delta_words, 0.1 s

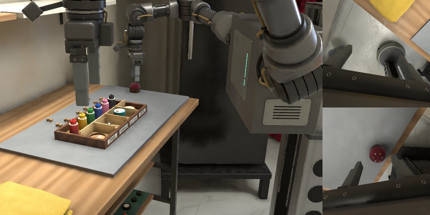R -113 460 1595, -1 100 -1, -29 1 96, 68. L -125 196 606, 0 100 0, -1 0 100, 110. Camera 549, 1 36 93, 100 -2 0

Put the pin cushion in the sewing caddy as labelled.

R down 2 away 4 tipaway 1 L near 1
